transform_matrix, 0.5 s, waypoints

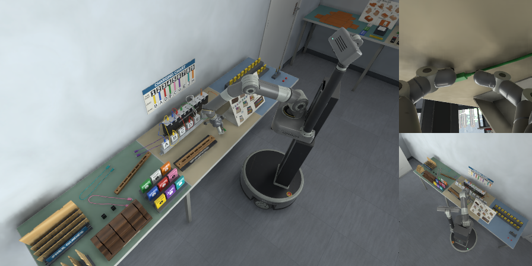R 525 134 9, -39 -27 -88, 42 -90 9, 23, tips 0 -25 158, 30 123 158, 0 21 160, -30 118 163. Base. Camera 176 1356 1442, 27 -59 -76, -91 -41 0
matrix: 0.820 0.416 -0.393 0.525 0.329 -0.905 -0.270 0.134 -0.468 0.092 -0.879 0.009; gripper: 0.023; thumb: 0.000 -0.025 0.158; index: 0.030 0.123 0.158; middle: 0.000 0.021 0.160; ring: -0.030 0.118 0.163
base: 0.000 0.000 0.000

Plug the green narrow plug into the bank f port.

matrix: 0.819 0.418 -0.393 0.518 0.328 -0.903 -0.277 0.132 -0.470 0.098 -0.877 0.006; thumb: 0.000 -0.026 0.160; index: 0.030 0.125 0.157; ring: -0.030 0.124 0.157
